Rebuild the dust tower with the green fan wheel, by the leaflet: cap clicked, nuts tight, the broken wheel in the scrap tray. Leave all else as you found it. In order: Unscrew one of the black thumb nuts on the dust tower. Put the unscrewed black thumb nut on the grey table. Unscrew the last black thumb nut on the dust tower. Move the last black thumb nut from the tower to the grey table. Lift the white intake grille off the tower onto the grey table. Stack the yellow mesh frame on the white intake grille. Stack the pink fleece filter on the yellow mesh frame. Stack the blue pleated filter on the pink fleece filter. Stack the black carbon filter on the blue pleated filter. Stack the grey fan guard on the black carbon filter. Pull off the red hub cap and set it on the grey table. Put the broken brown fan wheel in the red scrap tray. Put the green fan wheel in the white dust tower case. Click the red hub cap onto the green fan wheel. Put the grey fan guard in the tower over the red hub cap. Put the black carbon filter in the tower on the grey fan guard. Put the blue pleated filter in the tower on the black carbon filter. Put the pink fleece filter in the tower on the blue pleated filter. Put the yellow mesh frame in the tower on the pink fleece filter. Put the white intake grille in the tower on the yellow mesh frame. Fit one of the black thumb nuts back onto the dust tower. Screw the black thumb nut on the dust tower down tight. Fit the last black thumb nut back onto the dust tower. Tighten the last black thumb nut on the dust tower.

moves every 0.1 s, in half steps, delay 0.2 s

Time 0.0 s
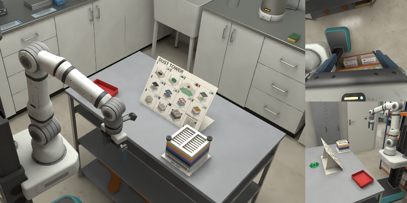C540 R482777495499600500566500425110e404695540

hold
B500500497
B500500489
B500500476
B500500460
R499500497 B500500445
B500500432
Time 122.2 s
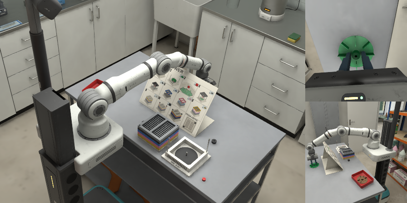C540 R594852680499600500437499423022e528755626

R500496500
R500482500
R501462498
R502438497
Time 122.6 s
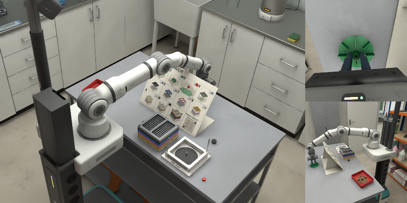C540 R594851680499600500437499423021e528754626

R503418495
R504400493
R506392490
R508388486
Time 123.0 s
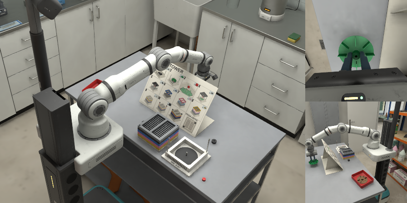C540 R595832679500600500437500423021e527744624

R510388483500498500500
R511390476500492500500
R512392472500486500500
R513394466500478500500
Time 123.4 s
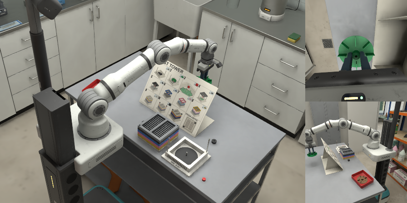C540 R597811676500600500438500421021e525733620

R511396458500472500500
R505402447500468500500
R500406440500468500500
R492418426499470502500
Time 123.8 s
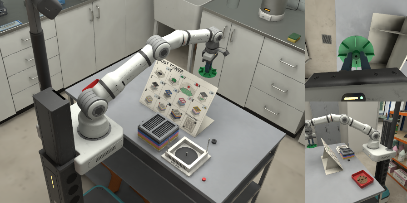C540 R599789667500600501455500411021e523722614

R486430416498470499500
R476446405498468499500
R467462400500468500500
R465482397499470502500
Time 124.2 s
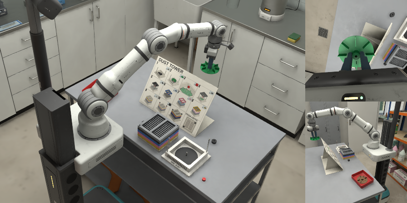C540 R597775650500600500476500403021e517706602

R463496396499470502500
R461510396500468500500
R461518396498468499500
R462528397498470499500
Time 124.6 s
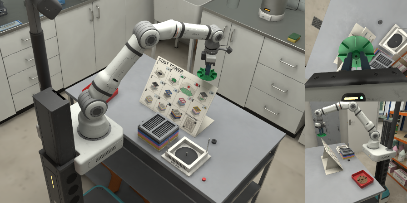C540 R589773628500600501499501400021e507693589

R465536401499470502500
R466542402499468502500
R468546403498468499500
R471550407498468499500
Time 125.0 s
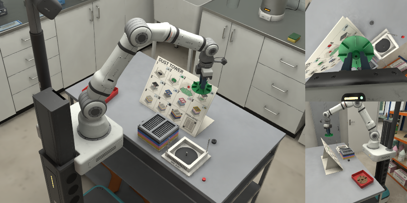C540 R580782604499600500525501403021e500686580

R472556408500470500500
R473562411500470500500
R475566412498468499500
R478570418497468501500
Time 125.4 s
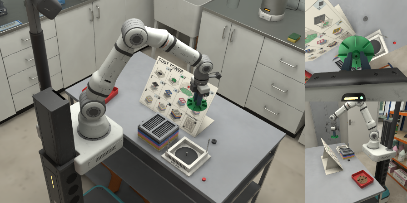C540 R574794585500600501546501411021e497684572

R480576422499468502500
R482582427500468500500
R483586433498470499500
R486592444498476499500
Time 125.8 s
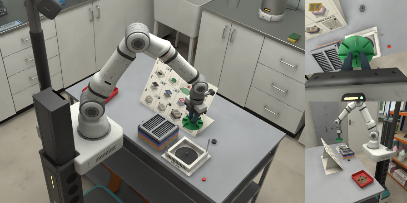C540 R570808571499600501563501423021e503686567

R490598453500482500500
R492598465500488500500
R495590476
R497568489
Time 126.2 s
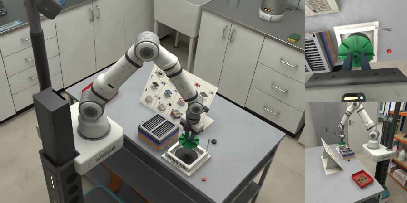C540 R568829560499600501574501432021e514694562

R500544496
R501520498
R500506500
hold
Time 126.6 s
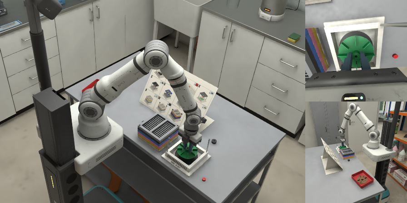C540 R568839559499600500574501433021e521700561

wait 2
R500502500
R500504500
R500508500
R500510500
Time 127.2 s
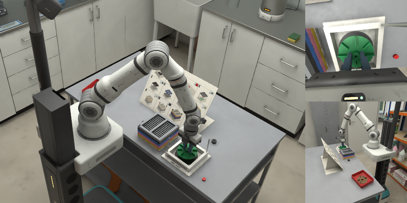C540 R567840559499600500574501433021e521700561

R500510500
R500510500
R500510500
R500510500
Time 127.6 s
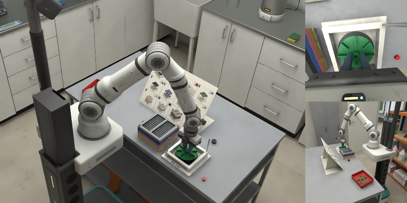C540 R567842559499600500574501433021e523702561

R500510500
R500510500
R500510500
R500510500
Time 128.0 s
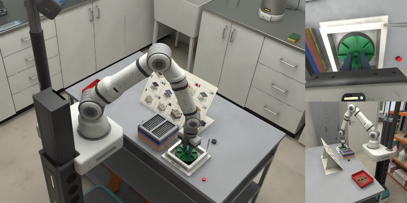C540 R567845559499600500574501433021e524703561

R500508500
R501508498
R500510500
R500510500
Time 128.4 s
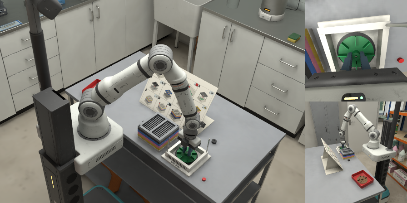C540 R567847559499600500574501433021e526705560

R500506500
hold
hold
R498500499500500500510
R498500499500500500508
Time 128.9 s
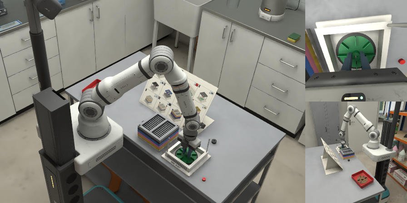C540 R568848559499600500574501433021e526706560

hold
hold
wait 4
R500486500
R500466500
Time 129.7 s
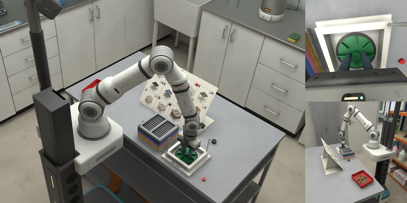C540 R567848559499600500574501433029e526706560

R506452490
R517450471
R531454446
R543458426
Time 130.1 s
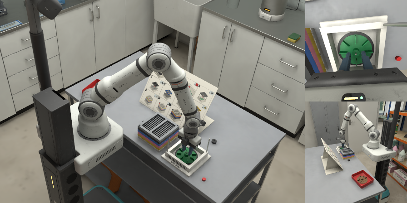C540 R569839556499600500574501433029e522701559

R549460415
R549460411
R547462414
R546464420
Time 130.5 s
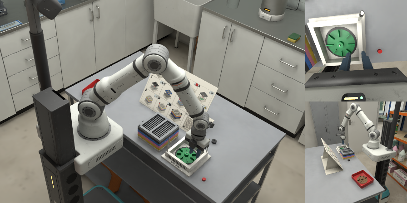C540 R577832542499600501574501433029e520701550

R538472434
R526480455498500499500
R512490475
R505496491
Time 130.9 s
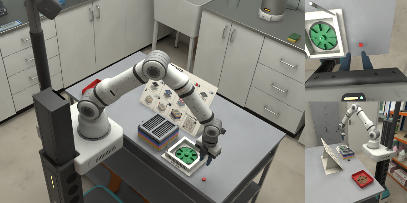C540 R586825526499600501574501433029e521703544

hold
hold
hold
R500502500
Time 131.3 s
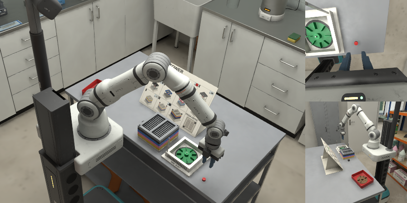C540 R587824524499600500574500433029e521703544

R500514500e500516500
R500532500e500534500
R500546500e502546501
R500554500e505548499
R500550500e504546500
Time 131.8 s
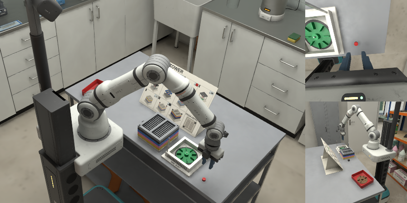C540 R587830524499600500574500433029e521709544

R500544500e500542500
R500538500e499540502
R500538500e499540502
R500538500e499540502
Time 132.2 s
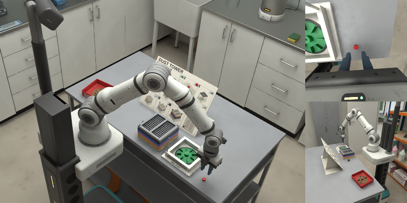C540 R587841524499600500574500433029e522718543

R500530500e495536501
R500516500e495522501
hold
hold
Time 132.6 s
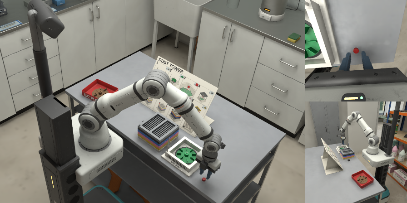C540 R587847524500600500574500433029e521726544

hold
hold
R499514502
R499526502
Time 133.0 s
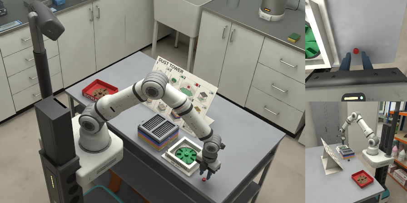C540 R587847524500600500574500433029e521725544

R500534500
R498530499
R498520499
hold
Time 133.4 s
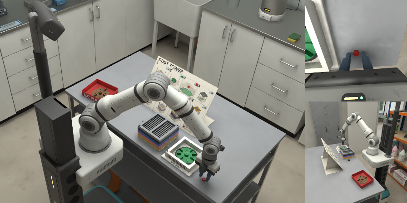C540 R587852525499600500574500433029e524728543

hold
R500500500499498502478
R500500500
R500500500500500500500
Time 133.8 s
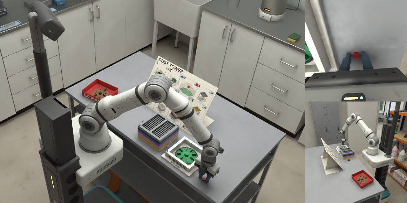C540 R587854524499600500574500433029e524729543

hold
hold
hold
hold
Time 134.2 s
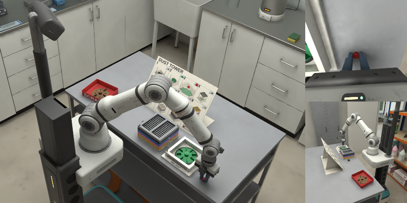C540 R587854524499600500574501433017e524729543

R500496500
R499488502
R497470505
R493450512
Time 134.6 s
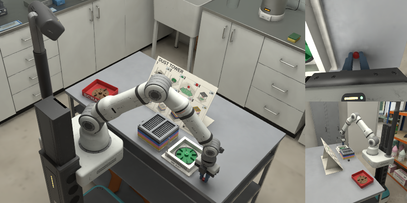C540 R587852525499600500574501433017e524728543

R483438529
R471438550
R460452569
R453470581
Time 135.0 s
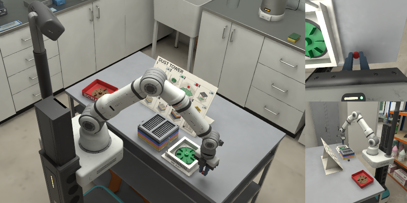C540 R584841530499600500574500433017e517720548

R452488588
R452498588
R454508580
R460514569
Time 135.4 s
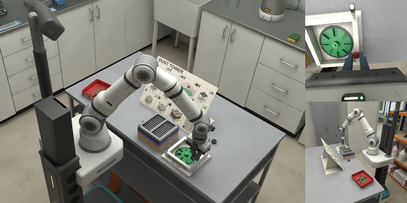C540 R572837550499600499574500433017e509713557

R475518548
R486516524
R495512509
hold
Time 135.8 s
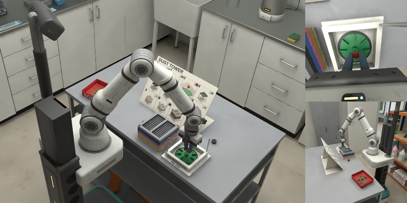C540 R568841559499600499574500433017e507711562

hold
hold
R500504500
R500510500
R500514500
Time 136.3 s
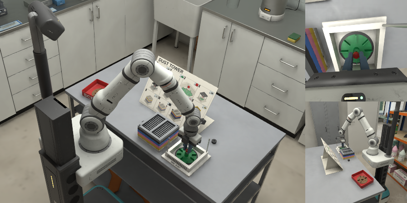C540 R567841559499600500574500433017e508712562

R501514498
R500514500
R500512500
R500510500
